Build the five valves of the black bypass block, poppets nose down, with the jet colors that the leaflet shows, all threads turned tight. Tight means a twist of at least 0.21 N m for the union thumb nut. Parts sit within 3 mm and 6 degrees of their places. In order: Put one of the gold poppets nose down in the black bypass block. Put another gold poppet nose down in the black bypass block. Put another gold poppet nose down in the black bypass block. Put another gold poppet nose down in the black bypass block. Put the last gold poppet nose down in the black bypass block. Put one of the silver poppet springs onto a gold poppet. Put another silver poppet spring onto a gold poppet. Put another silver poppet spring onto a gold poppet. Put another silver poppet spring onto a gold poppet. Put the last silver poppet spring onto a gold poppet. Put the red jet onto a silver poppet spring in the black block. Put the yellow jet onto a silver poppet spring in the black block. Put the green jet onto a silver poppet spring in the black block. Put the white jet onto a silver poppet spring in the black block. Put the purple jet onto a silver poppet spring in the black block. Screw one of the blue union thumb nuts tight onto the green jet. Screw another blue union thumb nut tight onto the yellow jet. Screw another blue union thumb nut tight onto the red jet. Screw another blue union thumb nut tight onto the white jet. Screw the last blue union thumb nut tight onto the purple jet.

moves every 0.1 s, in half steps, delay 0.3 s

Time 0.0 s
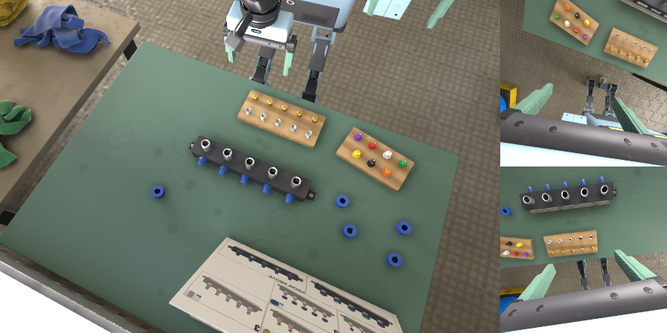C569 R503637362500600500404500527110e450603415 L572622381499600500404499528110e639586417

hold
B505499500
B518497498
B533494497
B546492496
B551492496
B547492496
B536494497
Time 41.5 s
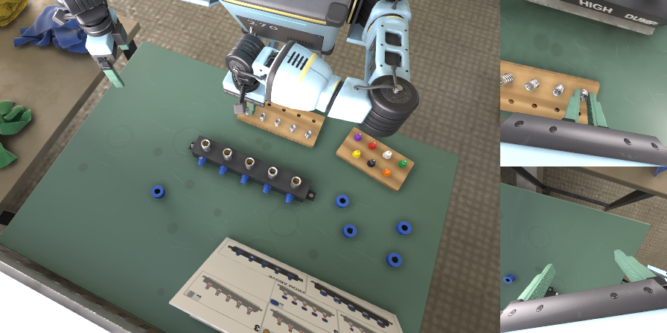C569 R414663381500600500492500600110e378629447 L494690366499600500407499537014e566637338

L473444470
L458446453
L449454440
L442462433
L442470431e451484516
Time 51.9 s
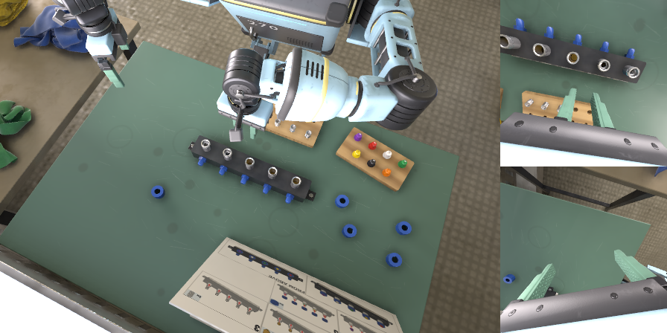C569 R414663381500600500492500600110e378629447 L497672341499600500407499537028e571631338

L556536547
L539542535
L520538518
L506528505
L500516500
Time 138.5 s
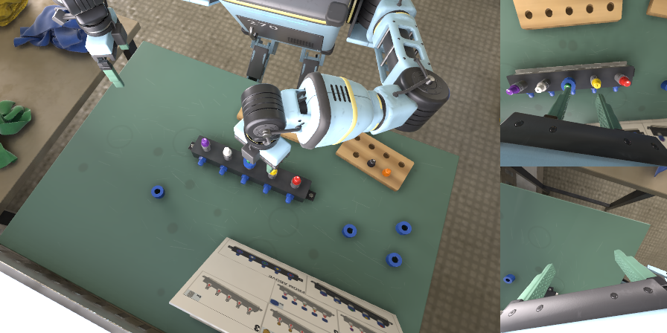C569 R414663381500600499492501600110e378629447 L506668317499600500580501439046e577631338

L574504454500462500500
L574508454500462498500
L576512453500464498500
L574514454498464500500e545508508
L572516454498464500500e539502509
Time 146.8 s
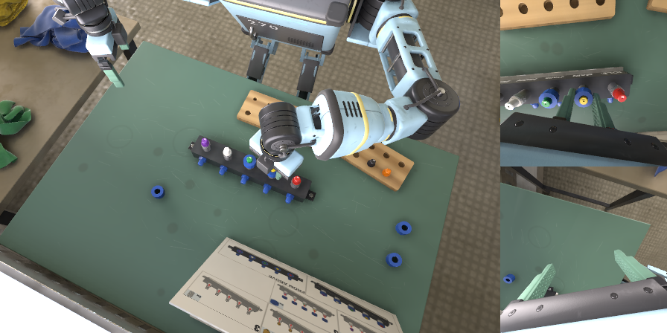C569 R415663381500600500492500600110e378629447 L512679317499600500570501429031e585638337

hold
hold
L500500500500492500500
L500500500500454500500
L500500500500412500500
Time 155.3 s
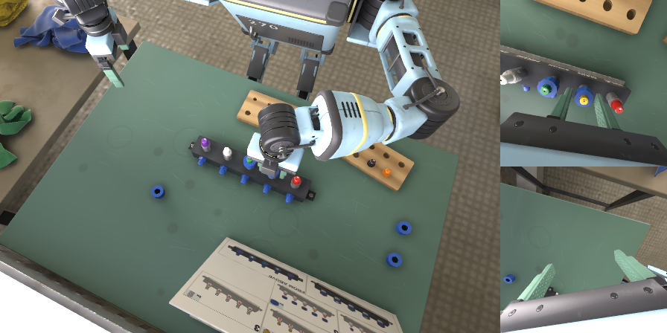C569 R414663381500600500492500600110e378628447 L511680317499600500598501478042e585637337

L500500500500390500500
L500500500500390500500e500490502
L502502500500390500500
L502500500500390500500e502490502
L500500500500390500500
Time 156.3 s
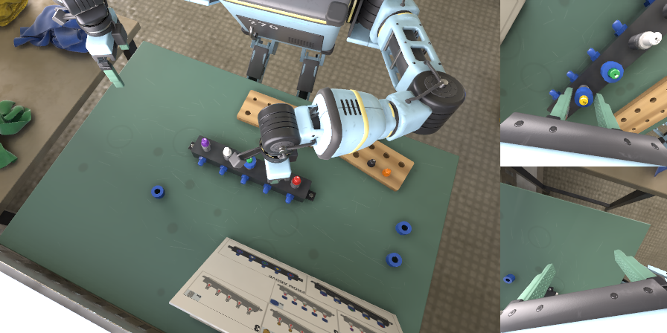C569 R414663381500600500492500600110e378628447 L511680317499600500474499597042e585633338

L500500500498390500500e502484504
L500500500500390500500
L500498500500390500500
L500502500500390500500e502488504
L500502500498390500500
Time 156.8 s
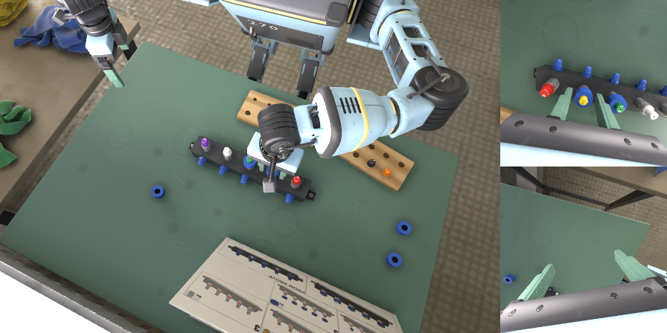C569 R414663381500600500492500600110e378628447 L511680317499600500404499527042e585630338

L500500500498390500500
L500498500500390500500e500486504
L500500500500390500500
L500500500500396500500
L500500500500434500500e500488504
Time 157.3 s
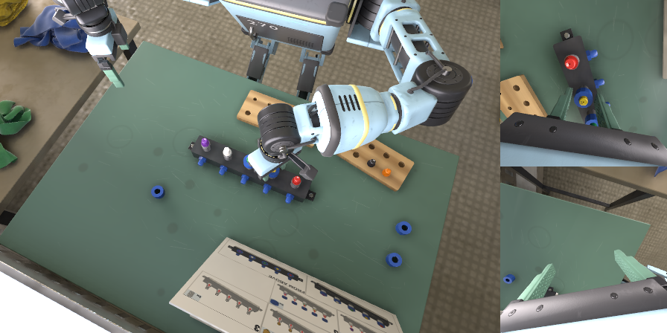C569 R414663381500600500492500600110e378628447 L511680317499600500427500432042e585627339

hold
hold
L500500502500500500480
hold
L500500500
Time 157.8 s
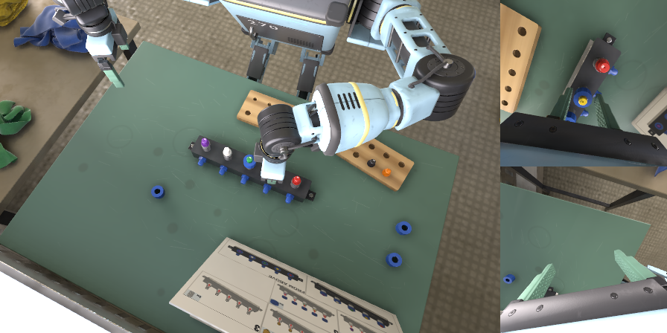C569 R414663381500600500492500600110e378628447 L511680317499600501489501401042e585624340

hold
L500500498500508500500
L500500500500546500500
L500500500500586500500
L500500500500606500500e500512496
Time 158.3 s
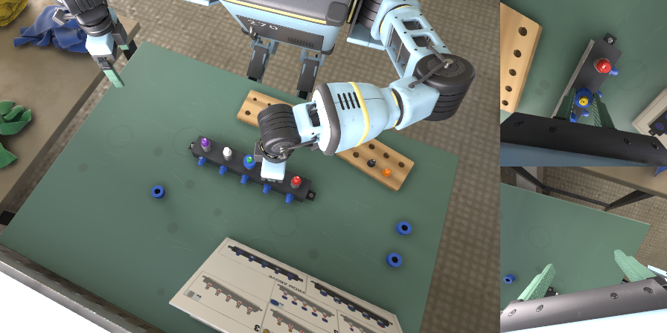C569 R414663381500600500492500600110e378628447 L511680317499600501489501401031e585624340

L500500500500610500500
L500500500502610500500
L500500500502610500500e500508498
L500500500502612500500
L500500500502610500500
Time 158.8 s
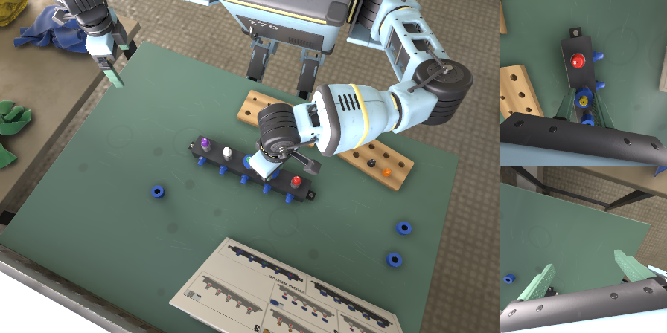C569 R414663381500600500492500600110e378628447 L511680317499600500424500435031e585627339

L500500500502610500500
L500500500500610500500e498506498
L500500500500610500500
L500500500502610500500
L500500500502610500500e500510498
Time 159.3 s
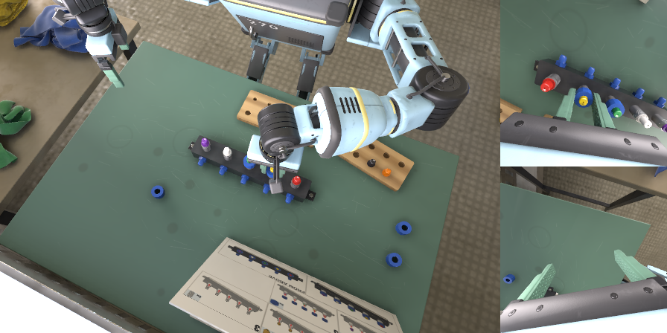C569 R414663381500600500492500600110e378628447 L511680317499600500405499532031e585631338

L500498500500608500500
L500498500502610500500
L500498500502612500500e498510498
L500498500502612500500
L500498500502610500500e502506500
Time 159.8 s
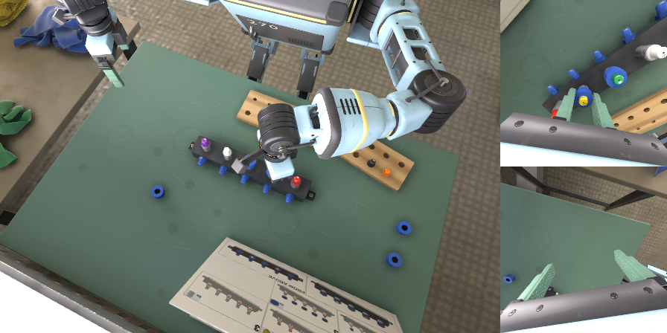C569 R414663381500600500492500600110e378628447 L511680317499600500477500597031e585633338

L500498500502610500500
L500498498500610500500e496504498
L500498498500610500500
L500498498500610500500
L500498498500612498500e500502500
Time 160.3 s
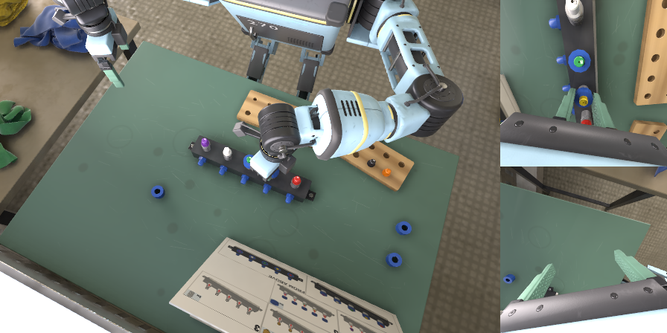C569 R414663381500600500492500600110e378628447 L511680317499600500572501569031e585636337

L500498498500610498500
L498498498500610498500
L498498498500610498500e498502500
L498498498500610500500
L498498498500602500500
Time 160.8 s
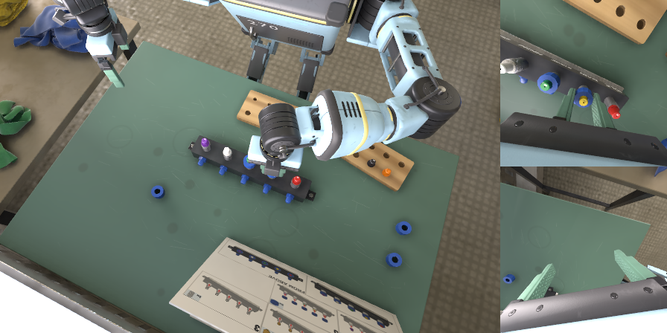C569 R414663381500600500492500600110e378628447 L511680317499600500599501484031e585638337

L498498498500566500500
hold
L498498498500504500500
hold
hold
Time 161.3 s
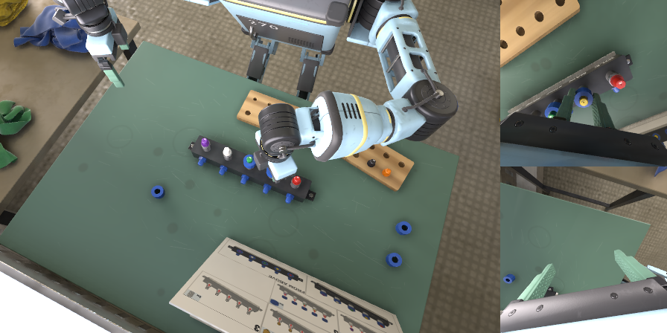C569 R415663381500600500492500600110e378628447 L512680317499600500540501408031e585639337

L498498498500498500511
hold
hold
hold
L500502502500494500500
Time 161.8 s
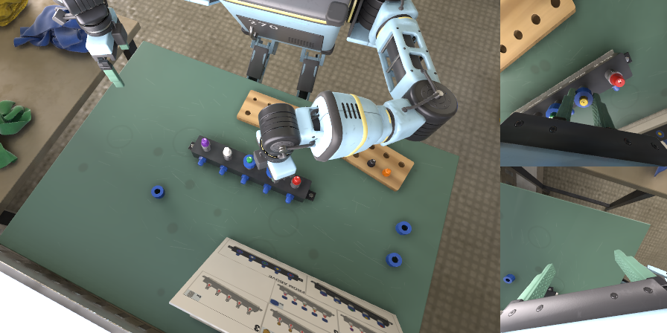C569 R414663381500600500492500600110e378628447 L512680317499600500539500408033e585639337

L500502502500456500500e504490502
L500500500500414500500
L500498500500396500500
L500500500500392500500
L500500500500392500500e504492502
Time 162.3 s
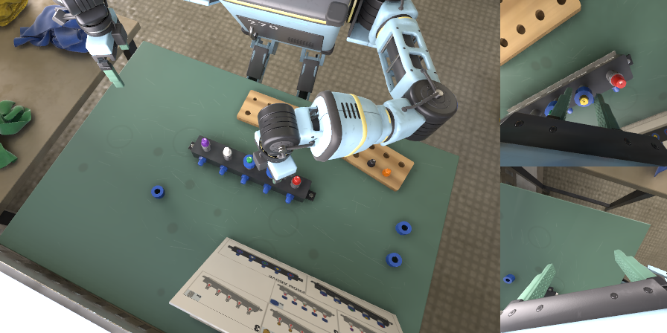C569 R414663381500600500492500600110e378628447 L511680317499600500551501414042e585639337

L500500500500392500500
L500500500498392500500
L500502500500392500500e500492500
L500500500500392500500
L500498500500392500500
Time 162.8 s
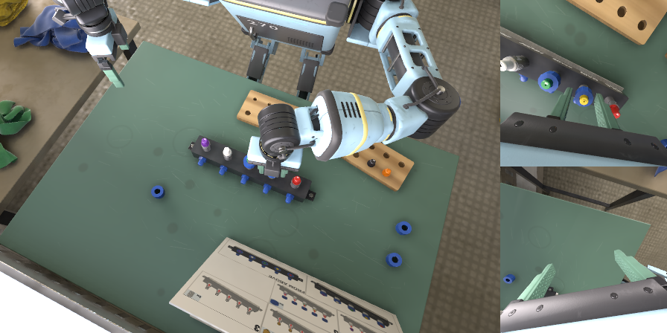C569 R414663381500600500492500600110e378628447 L511680317499600501600501495042e585637337

L500500500500394500500e500490502
L500500500500392500500
L500500500498390500500
L500502500500392500500e500490502
L502500500500392500500
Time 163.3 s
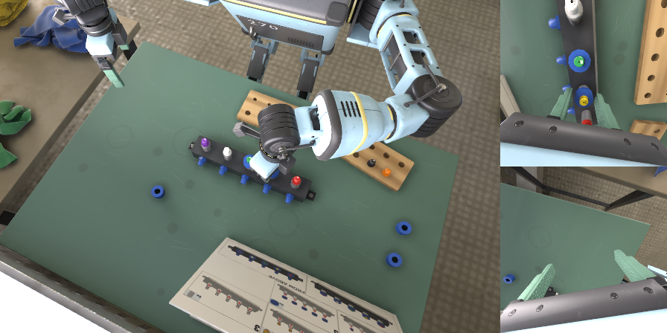C569 R414663381500600500492500600110e378628447 L511680317499600501558500582042e585635337

L500498500500392500500
L500500500500392500500e498488502
L500500500500392500500
L500500500500394500500
L500500500500392500500
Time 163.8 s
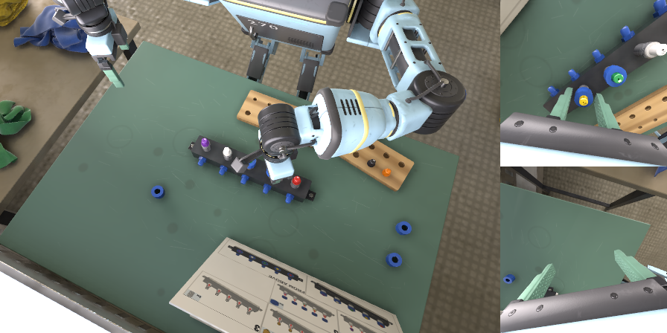C569 R414663381500600500492500600110e378628447 L511680317499600500461499592042e585633338

L500500500500392500500e498488502
L500500500498394500500
L500500500498394500500e500482504
L502500500500392500500
L502500500500392500500
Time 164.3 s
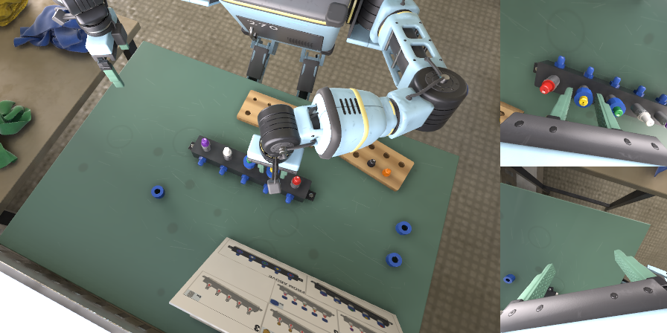C569 R414663381500600500492500600110e378629447 L511680317499600501401499516042e585630338

L500502500500398500500
L500500500500436500500e500486504
L500498500500476500500
hold
L500500500500500500480
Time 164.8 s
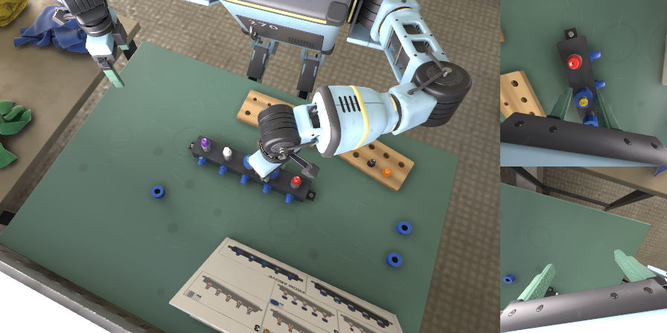C569 R414663381500600500492500600110e378628447 L511680317499600501432500427042e585628339

hold
hold
hold
L500500500500508500500
L498500500500546500500
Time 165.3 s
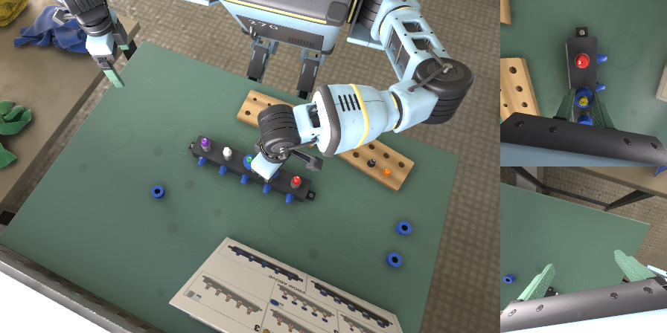C569 R414663381500600500492500600110e378628447 L511680317499600501440500420031e585626339

L498500500500584500500
L498500500500604500500
L500500500500608500500e502510498
L500500502502606500500
L500500502502606500500
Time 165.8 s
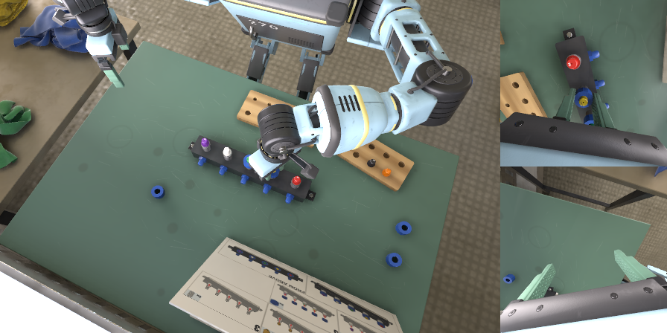C569 R414663381500600500492500600110e378628447 L511680317499600501424500435031e585628339

L500500502502606500500e502512498
L500500502502606500500
L500500502502606500500e500510498
L500500502502606500500
L500500500502608500500e498508498
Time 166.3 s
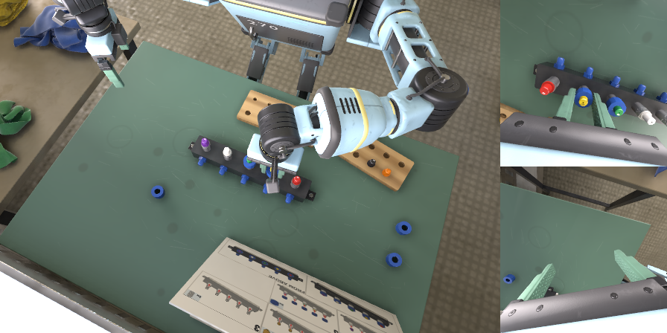C569 R414663381500600500492500600110e378628447 L511680317499600500408499538031e585631338

L502500500502608498500
L502500500502606498500e496506498
L502500500502606500500
L502500500502606500500
L502500500502608500500e496506498
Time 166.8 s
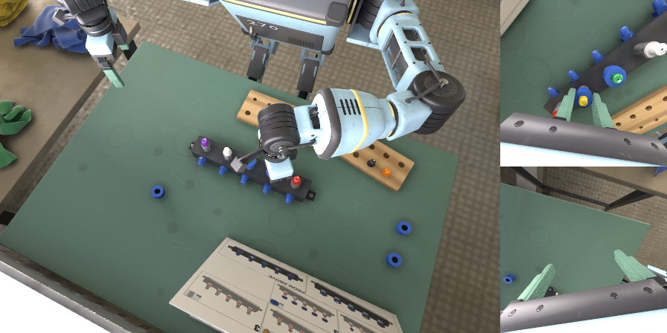C569 R414663381500600500492500600110e378628447 L511680317499600500482500598031e585634337

L502500498500606500500
L502500498500606498500
L500500498500606498500e500502500
L500500498500606498500
L500500498500606498500
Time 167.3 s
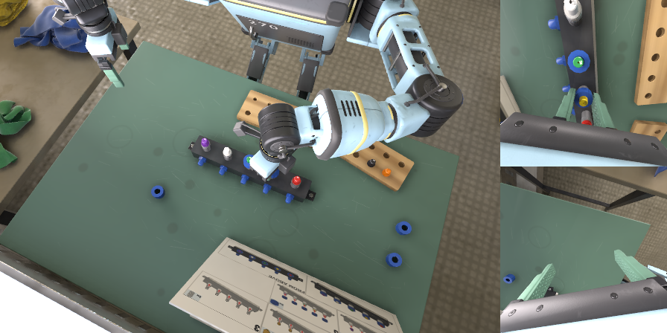C569 R414663381500600500492500600110e378628447 L511680317499600500573501568031e585636337

L500500498500606498500
L500500498500608498500e494502499
L498500498500606498500
L498500498500608498500
L498500498500600500500e498498500
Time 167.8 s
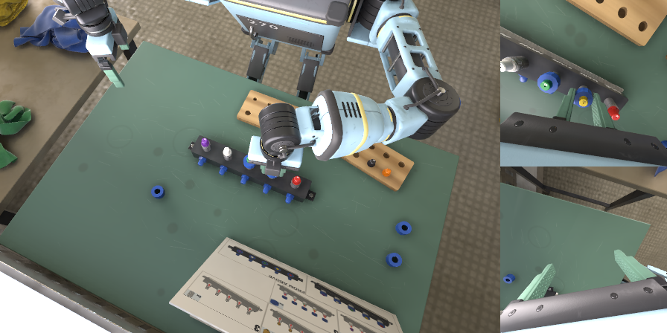C569 R415663381500600500492500600110e378628447 L512680317499600500597501476031e585638337

L498500498500566500500
hold
hold
L500500500500502500500
L500500500500502500510
